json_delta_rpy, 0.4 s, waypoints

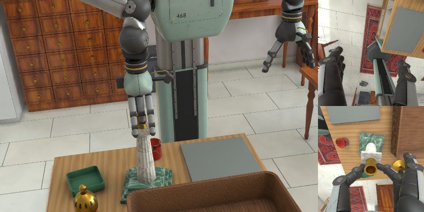R 541 -296 255, 0 0 -100, 100 -10 0, 22, tips 0 -21 144, 23 82 144, 0 19 146, -23 78 145. L 438 208 298, 0 0 -100, 0 -100 0, 126, tips 0 76 145, 23 -74 147, 0 -74 147, -23 -74 147. Base. Camera 1589 -451 849, -87 17 -47, 23 97 -6

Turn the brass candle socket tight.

{"right": {"position": {"x": 0.5, "y": -1.3, "z": 1.2}, "rotation": {"roll": -0.1, "pitch": 0.1, "yaw": -27.1}, "grip": 0.06, "thumb": {"thumb_x": 0.0, "thumb_y": 28.1, "thumb_z": -13.2}, "index": {"index_x": 0.0, "index_y": -0.4, "index_z": 0.2}, "middle": {"middle_x": 0.0, "middle_y": -39.1, "middle_z": -23.0}, "ring": {"ring_x": 0.0, "ring_y": -0.1, "ring_z": 0.1}}, "left": {"position": {"x": 0.4, "y": -0.1, "z": 0.3}, "rotation": {"roll": -0.1, "pitch": 0.0, "yaw": 0.0}}}
